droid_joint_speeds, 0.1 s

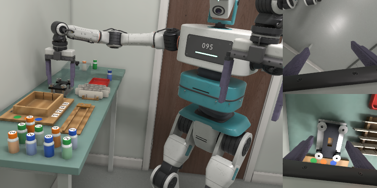R joints 68 67 -54 66 -104 101 135, 470 -569 55, 0 0 -100, -63 78 0, 100. L joints -36 134 49 95 124 -90 36, 445 294 229, 0 0 -100, 0 100 0, 128. Torso joints 326. Base. Camera 1091 481 457, -71 -61 -34, -67 74 9

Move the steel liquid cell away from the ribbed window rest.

[-0.21, -0.01, -0.03, -0.02, 0.03, -0.25, 0.00, 0.22, 0.00, 0.00, 0.00, 0.00, 0.00, 0.00, 0.00, 0.00, 0.000, 0.000, 0.000, 0.00]
